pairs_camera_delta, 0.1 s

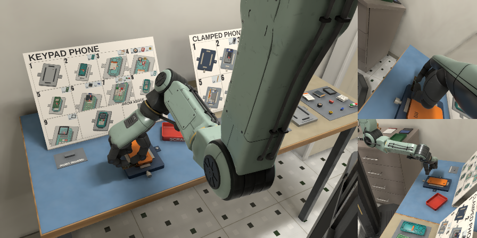R -143 128 869, -8 79 60, -92 18 -35, 0, tips 23 43 128, 24 68 131, 8 53 76, -13 51 68. Camera 682, 7 -80 -60

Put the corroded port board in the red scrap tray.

position x=+29 y=-26 z=+37 rotation rx=+0.0 ry=+0.8 rz=-0.2 grip=+1 thumb thumb_x=+1 thumb_y=+6 thumb_z=-3 index index_x=+1 index_y=-5 index_z=-3 middle middle_x=+0 middle_y=+0 middle_z=+0 ring ring_x=+0 ring_y=+0 ring_z=+0
